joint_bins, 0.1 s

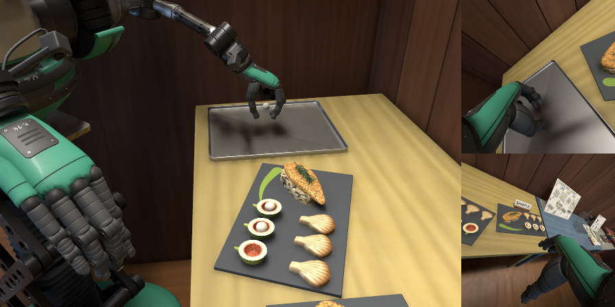R joints 84 63 -65 128 62 -87 61, 465 -183 226, 0 0 -100, 100 0 0, 96, tips 15 -12 123, 21 106 124, 4 106 125, -13 107 122, -28 104 102. L joints 106 113 -115 133 41 -65 70, 357 457 75, -1 0 -100, -79 -61 1, 28, tips 15 -25 124, 24 -68 126, 7 -68 125, -10 -40 66, -22 -39 60. Torso joints 257. Base. Camera 773 -359 504, -47 72 -51, 85 52 -4

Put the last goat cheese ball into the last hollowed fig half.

129 128 129 128 129 127 128 255 128 128 128 128 128 128 128 128 128 128 128 128 128 128 128 127 140 133 120 143 141 98 75 128 128 128 128 128 128 128 128 128 128 128 128 128 128 128 127 128 128 128
